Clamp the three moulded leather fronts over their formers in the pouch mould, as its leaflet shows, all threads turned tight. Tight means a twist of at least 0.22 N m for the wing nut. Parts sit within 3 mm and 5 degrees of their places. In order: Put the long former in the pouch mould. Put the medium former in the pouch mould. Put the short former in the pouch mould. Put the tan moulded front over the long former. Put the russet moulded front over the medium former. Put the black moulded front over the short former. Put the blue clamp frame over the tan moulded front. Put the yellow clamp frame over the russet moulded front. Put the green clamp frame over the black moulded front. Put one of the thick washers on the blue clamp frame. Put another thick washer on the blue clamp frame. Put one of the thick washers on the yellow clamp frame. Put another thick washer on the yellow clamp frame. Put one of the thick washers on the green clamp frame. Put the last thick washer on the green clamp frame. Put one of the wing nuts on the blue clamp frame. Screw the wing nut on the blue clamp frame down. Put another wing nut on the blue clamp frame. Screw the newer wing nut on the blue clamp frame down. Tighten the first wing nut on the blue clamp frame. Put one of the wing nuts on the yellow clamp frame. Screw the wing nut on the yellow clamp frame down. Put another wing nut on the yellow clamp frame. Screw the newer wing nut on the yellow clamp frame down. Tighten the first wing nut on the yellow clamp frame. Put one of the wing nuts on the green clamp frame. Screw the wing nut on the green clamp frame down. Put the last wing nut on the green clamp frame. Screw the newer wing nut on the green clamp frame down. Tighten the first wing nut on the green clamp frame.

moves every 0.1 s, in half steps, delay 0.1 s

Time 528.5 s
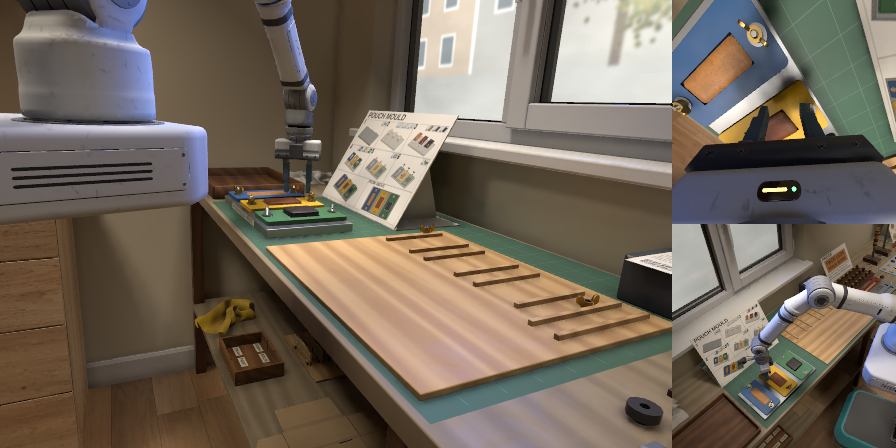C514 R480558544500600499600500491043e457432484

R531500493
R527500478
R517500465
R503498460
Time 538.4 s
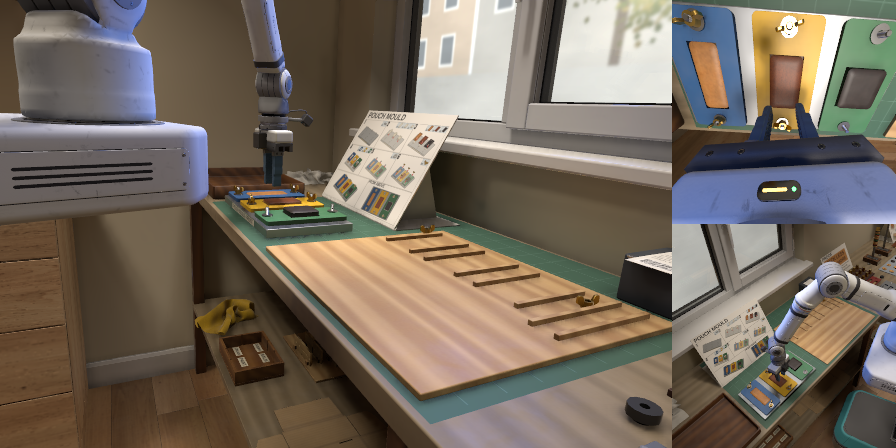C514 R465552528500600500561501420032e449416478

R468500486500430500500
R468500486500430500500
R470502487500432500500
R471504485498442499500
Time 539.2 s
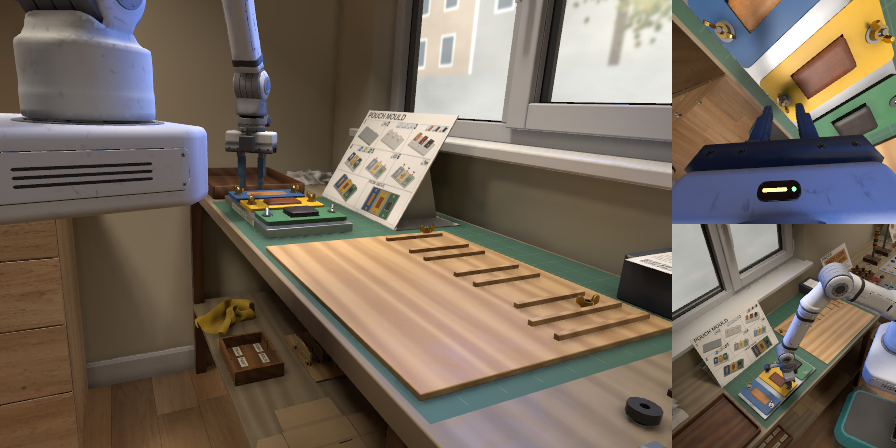C514 R454553523500600500599500486032e443414477

hold
R499512502
R500524500
R500530500
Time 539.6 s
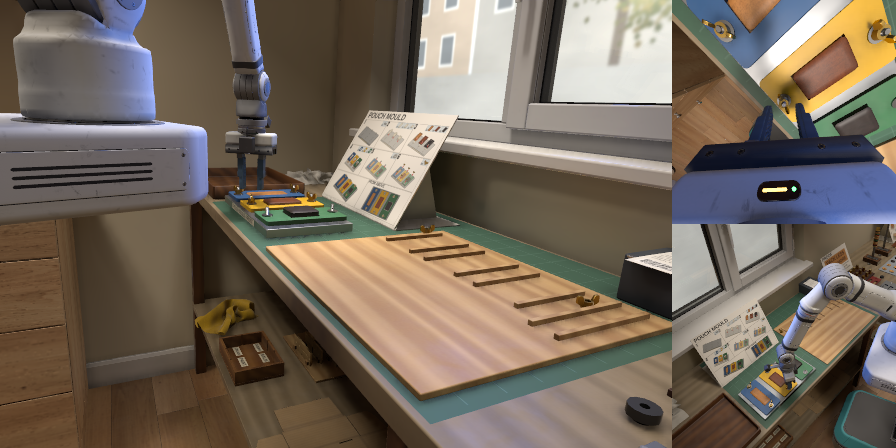C514 R453555523500600500599500486032e443414478

R500528500
R498524499
R500518500
hold
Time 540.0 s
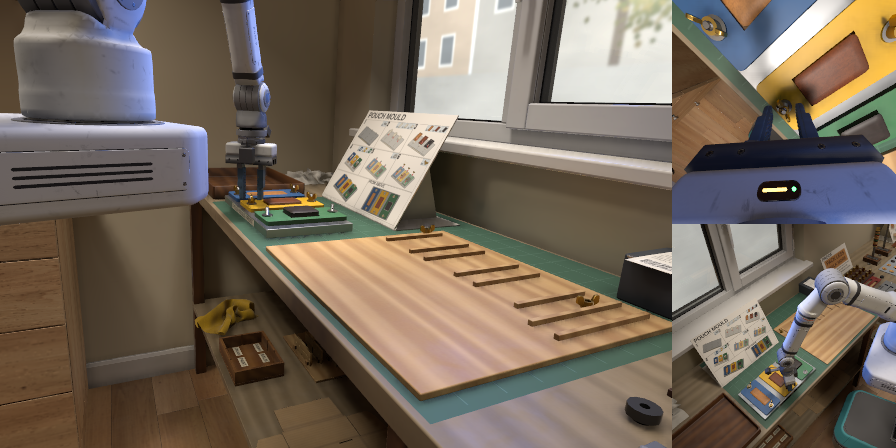C514 R453560523500600500599500486032e443419481

R500502500
hold
R500500500500500500468
hold
hold
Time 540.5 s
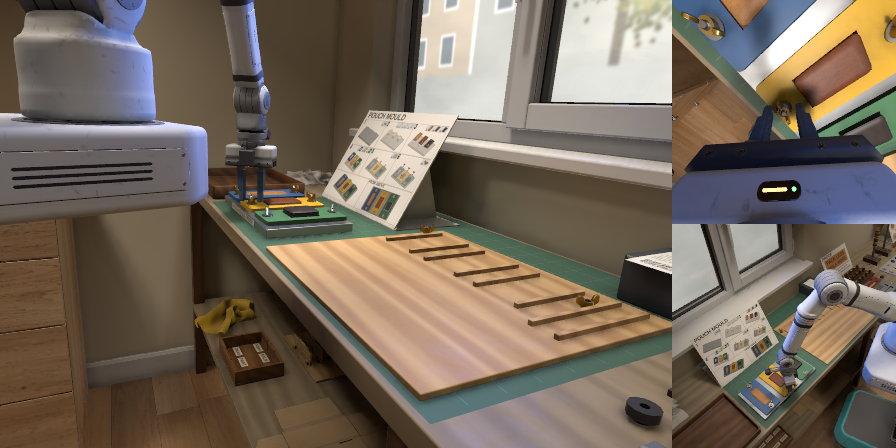C514 R454561523500600500599500486032e443420481

hold
hold
hold
R500498500500522500500
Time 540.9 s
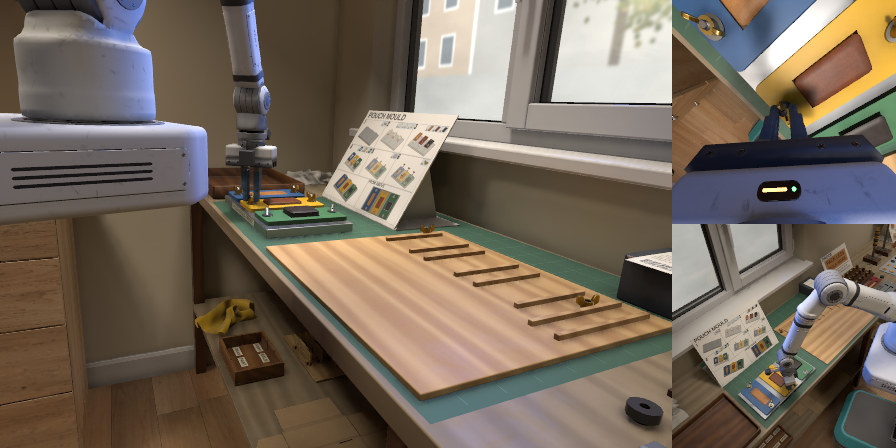C514 R453561523500600500599500486014e443420481

R500498500500562500500
R500498500500592500500
R500498500500604500500
R500498500500604500500
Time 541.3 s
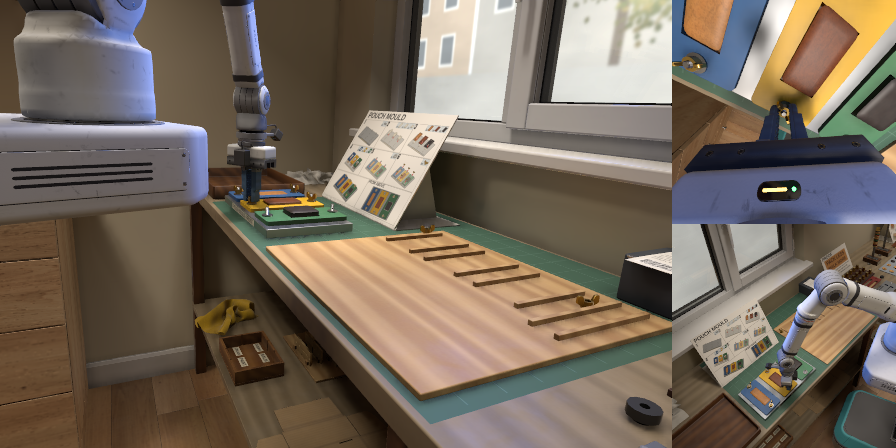C514 R453561523500600500582500442014e443420481

R500498500500604500500
R500498500500604500500
R500498500500604500500
R500498500502604501500
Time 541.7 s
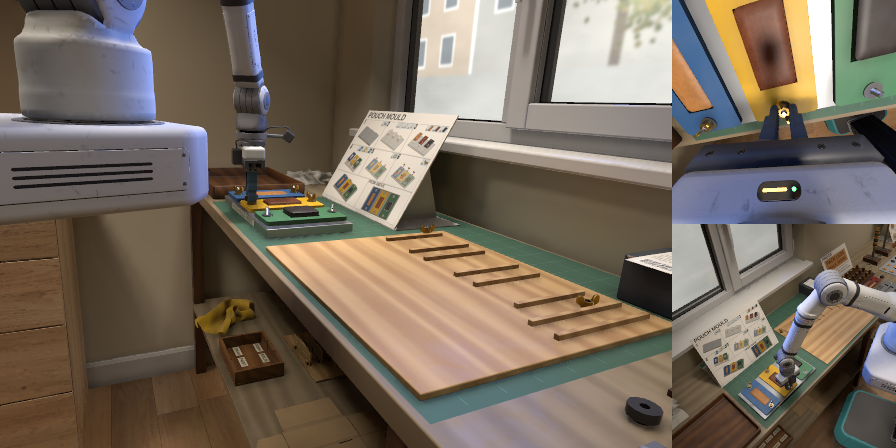C514 R453561523500600500529500404014e443420481

R500498500502606501500
R500498500500606500500
R500498500500606500500
R500498500500606500500
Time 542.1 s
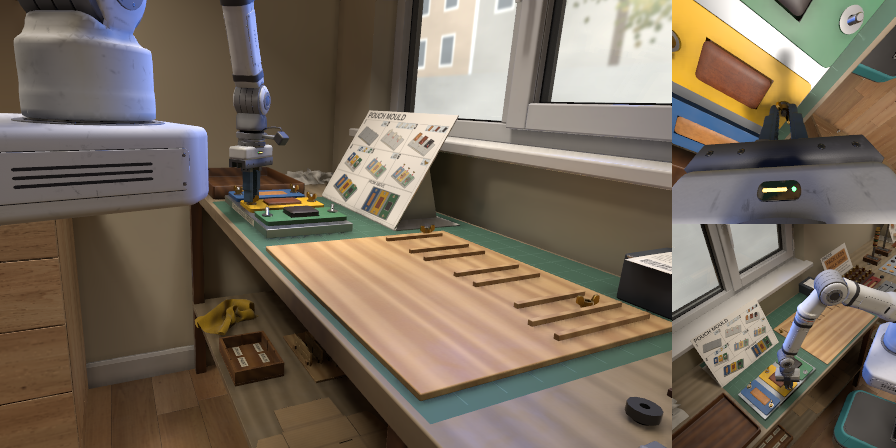C514 R453561523500600500448500415014e443420481

R500498500500606500500
R500498500500584500500
R500498500501544498500
R500498500501516498500
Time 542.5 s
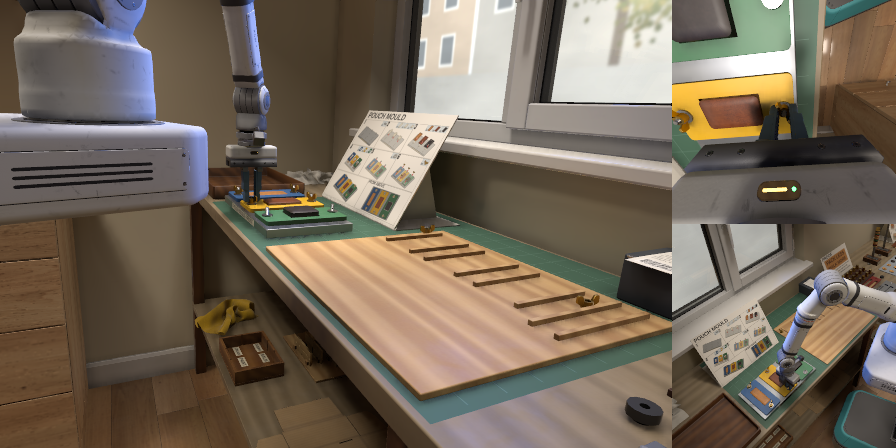C514 R453561523500600500409500458014e443420481

hold
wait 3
R500496500
hold
hold
